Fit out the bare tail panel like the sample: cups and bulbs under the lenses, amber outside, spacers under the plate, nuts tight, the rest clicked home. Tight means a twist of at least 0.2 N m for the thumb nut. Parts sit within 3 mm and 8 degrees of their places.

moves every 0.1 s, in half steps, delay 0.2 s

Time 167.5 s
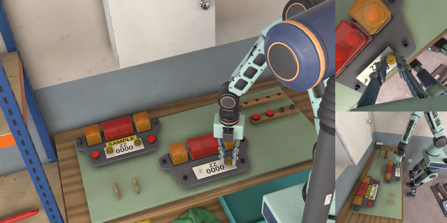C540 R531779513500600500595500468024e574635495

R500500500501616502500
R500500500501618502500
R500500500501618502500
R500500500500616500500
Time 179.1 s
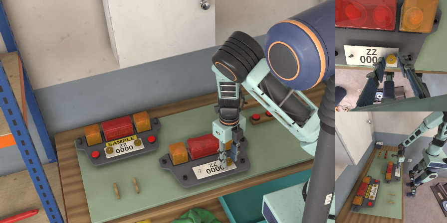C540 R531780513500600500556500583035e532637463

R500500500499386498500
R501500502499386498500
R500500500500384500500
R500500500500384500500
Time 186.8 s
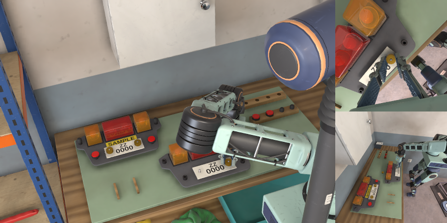C540 R531780513500600500595500468024e504672438

hold
R503500500499486498500
R503500500499462498500
R501502502500436500500e502494506
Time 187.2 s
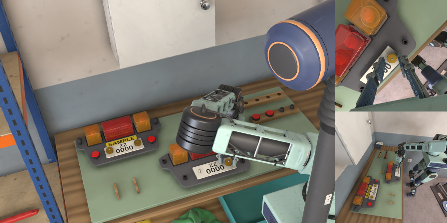C540 R531780513500600500595500470035e504672438

R500500500500416500500
R502500499500402500500e504490505
R500500500500398500500
R500500500502400499500
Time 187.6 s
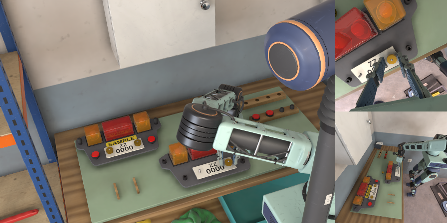C540 R531780513500600500595500531035e505670439

R500498500502400499500e507482502
R502500499499400498500
R500500500499398498500e508484509
R498500501500400500500
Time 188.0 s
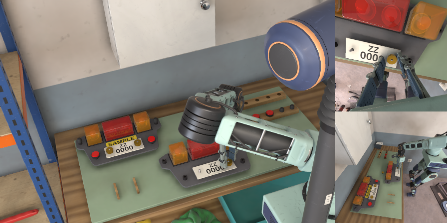C540 R531780513500600500547500588035e507666441

R500500500502400499500e509482508
R500500500500410500500
R500500500500424500500e507486508
R500500500500450500482
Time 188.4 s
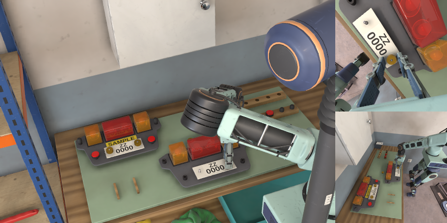C540 R531780513500600500484500599035e509661443

hold
R501498502500496500500
hold
hold
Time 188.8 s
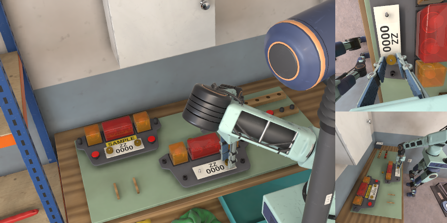C540 R531780513500600500455500589025e510660443

hold
R501500502500520500500
R501500502500558500500
R500500500500564500500e491516489
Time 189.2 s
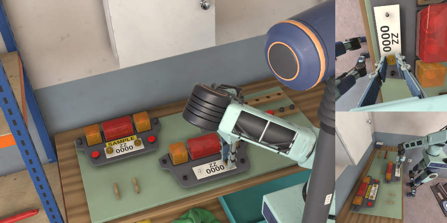C540 R531780513500600500457500590024e509661444

R497500500500532500500
hold
hold
R499500498501504502514
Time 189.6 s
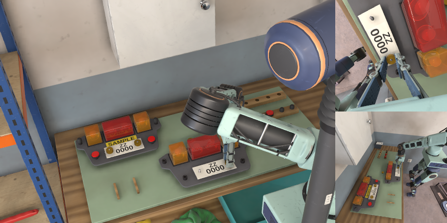C540 R531780513500600499487501599023e508663443

hold
R500500500
hold
hold
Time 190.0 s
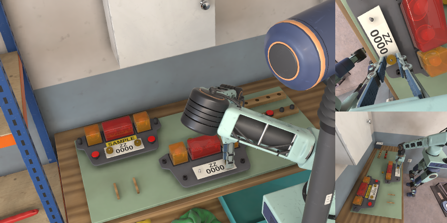C540 R531780513500600500488500599038e508662442

hold
R500478500
R500454500500492500500
R495446507500460500500
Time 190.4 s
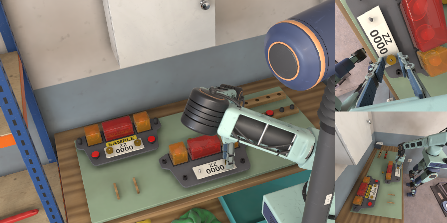C540 R531777513500600500488500599037e509661442

R490450513500426497500e520464499
R480456523500406497500e521468506
R474466528499402498500e520472517
R472474535499402498500e518476527
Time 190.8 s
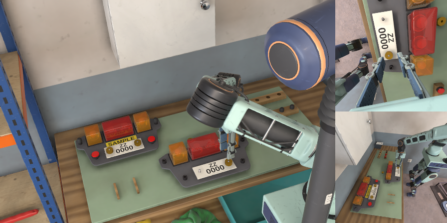C540 R528767516500600500443500582037e514653441

R467482539500400500500e517480532
R464488541500398500500e516484537
R466492540500402500500e514490538
R464494541500400500500e514492538
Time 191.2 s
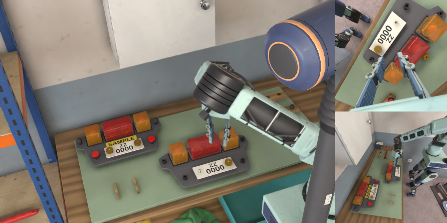C540 R520763525500600500401500512037e517649448

R465498539502400499503e513494539
R465500539502402499500e511498541
R464500541500402500500e512502542
R466502543500398500500e512506545
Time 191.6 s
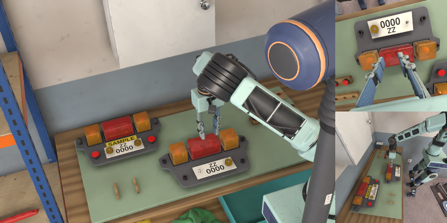C540 R513762533501600500414500449041e520648457

R466506540500400500500e512506545
R465510539500402500500e512510545
R466514540500400500500e509516545
R469520537500400500500e509520545
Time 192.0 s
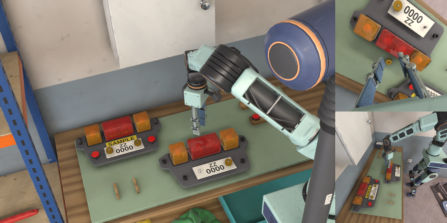C540 R505764543501600499483499401040e522650467

R471528533501402502500e508520543
R478538527501402502500e508522540
R483542520500406500500
R491538511500430500500
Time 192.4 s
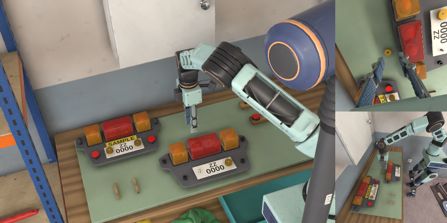C540 R499771549500600499555499416040e524655477

R494528505501460502500
R498518501501484502500
R500508500
R500502500
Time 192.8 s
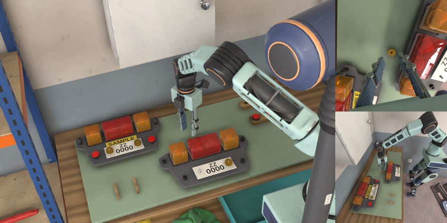C540 R498776550500600499575500434040e525658482

hold
hold
R504524499500490500500
R507546499500480500500
R507552499500482500500
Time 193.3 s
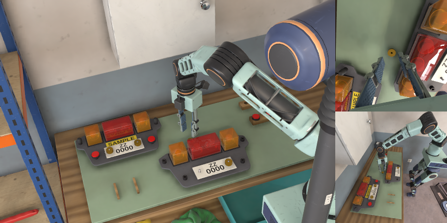C540 R498778550500600500577500436040e525659482

R502544499500488500500
R502530499e491518502
R500514500
R500506500
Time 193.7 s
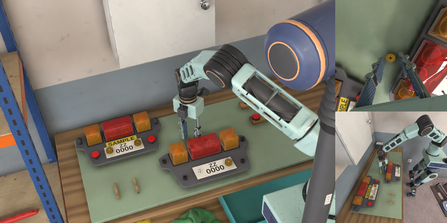C540 R499787550500600499583500444040e524664485

hold
hold
hold
R500500500500500500477
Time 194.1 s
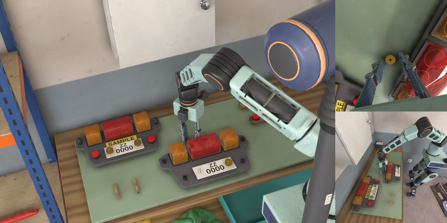C540 R499788550500600500583500444040e524665485

hold
hold
hold
hold
hold
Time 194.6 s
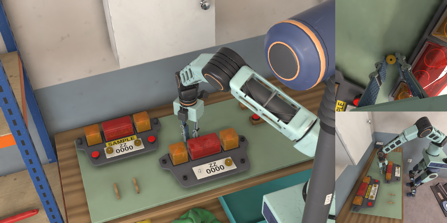C540 R499788550500600500583500444025e524665485

hold
R500500500500500500490
hold
hold
hold
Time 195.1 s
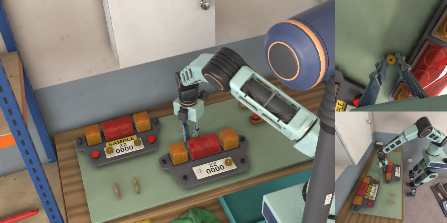C540 R499788550500600500583500444024e524665485

hold
R499472498500490500500
R500442497502478499500
R502416487502456499500
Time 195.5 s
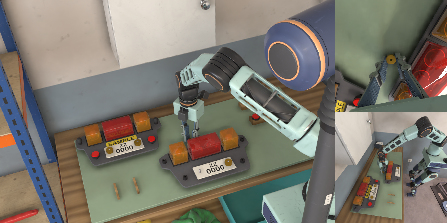C540 R499785550500600500586500449024e524663485

R503406476499436498500
R506408461499428498500e537426466
R508420442499426498500e537426457
R510442420499424498500e551424461
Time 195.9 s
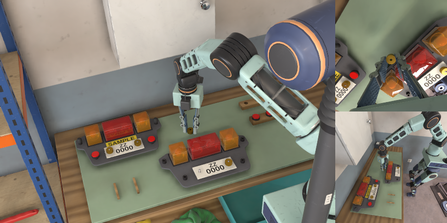C540 R500765543500600501600500494024e531648479

R513464407499426498500e567428477
R513486405499426498500e572442491
R512504400499426498500e567456501
R511524403499428498500e556474515
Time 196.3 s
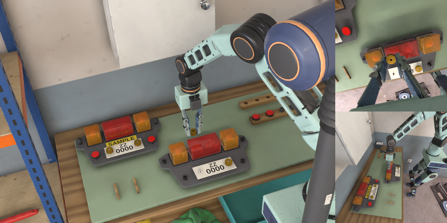C540 R503759523500600501587500549024e545632473

R511540411499428498500e548492535
R508554435497434500500e536514554
R503558461497448500500e520530560
R500548482497466500500e506528547
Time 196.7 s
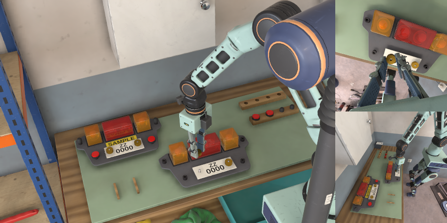C540 R505766507500600501555499583024e555630479

R499532493498484501500e498520528
R499516498500494500500e500512516
R500508500e502508509
hold
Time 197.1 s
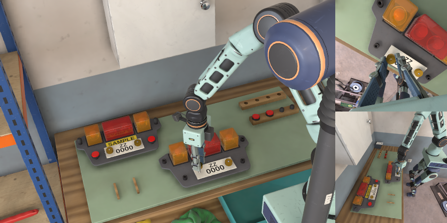C540 R505774505500600500540500591024e555634486

hold
hold
R503504500
R506510500e504506510
R504514499e503510516
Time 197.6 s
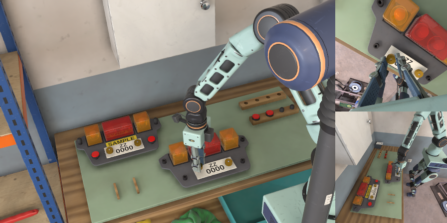C540 R505775505500600500541500591024e556635487

R503514500e500510516
R500516500e498512513
R500518500e498512513
hold
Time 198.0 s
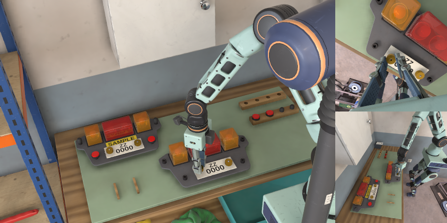C540 R505778505500600500541500591024e556637490

R503504500
hold
hold
R501504502500530500500e501504504
R501504502500562500500
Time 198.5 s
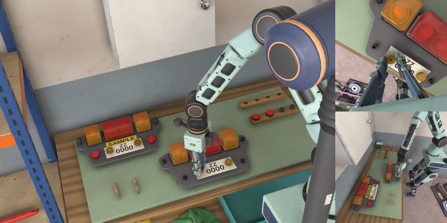C540 R505779505500600500541500591024e556638491

R501504502500588500500
R501502502500606500500
R501502502501614502500
R501502502501616502500
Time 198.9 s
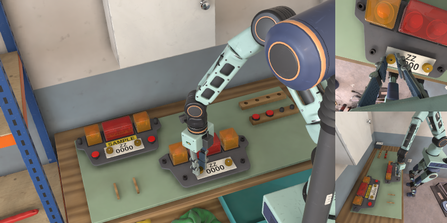C540 R505779505500600500586500551024e553637488

R501502502501618502500
R501502502500618503500
R501502502501616502500e471494464
R503502500501616502500
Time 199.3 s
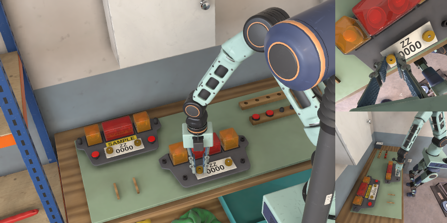C540 R505779505500600500594500467024e548636481

R503500500501618502500
R503500500500616500500
R503500500500616500500e467502462
R503500500500616500500
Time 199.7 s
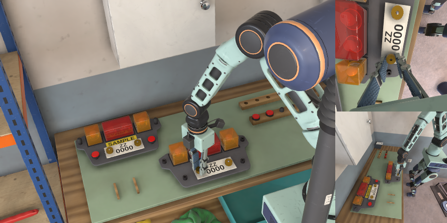C540 R505779505500600500535500406024e542635474

R502500499500618500500
R502500499500618500500
R502500499500616500500
R502500499500614500500
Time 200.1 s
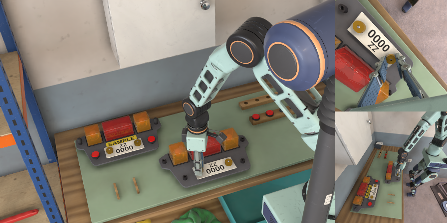C540 R505779505500600500460500408024e536636467

R502498499500616503500
R502498499500616503500e472510461
R500498497500616503500
R500498497500614500500
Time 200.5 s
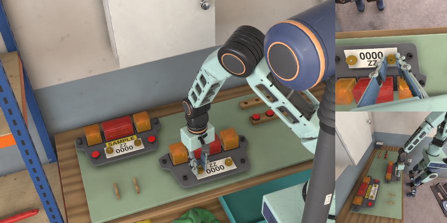C540 R505779505500600500402500482024e530638459

R499498498500616500500
R499498498500614503500
R499498498500616503500
R499498498501616502500
